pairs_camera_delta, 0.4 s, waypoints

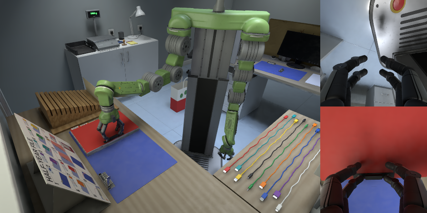R -245 138 1009, -1 84 55, 77 -35 54, 55, tips 19 -36 147, 18 35 146, -18 32 146, -18 -33 146. L 515 389 1551, 18 62 76, -87 -26 41, 29, tips 18 23 146, 18 -22 147, -18 -22 147, -18 22 147. Base. Camera 1576, 1 -84 -55

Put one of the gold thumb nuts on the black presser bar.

R: position x=-12 y=-42 z=-9 rotation rx=-0.6 ry=+0.0 rz=+0.4 grip=-22 thumb thumb_x=+0 thumb_y=+9 thumb_z=-1 index index_x=+0 index_y=-11 index_z=+0 middle middle_x=+0 middle_y=-7 middle_z=+0 ring ring_x=+0 ring_y=+9 ring_z=+0 | L: position x=+0 y=+0 z=+0 grip=+1 thumb thumb_x=+0 thumb_y=+0 thumb_z=+1 index index_x=+0 index_y=-1 index_z=+0 middle middle_x=+0 middle_y=-1 middle_z=+0 ring ring_x=+0 ring_y=+1 ring_z=+0 | base forward=+0 left=+0 turn_left=+0.0
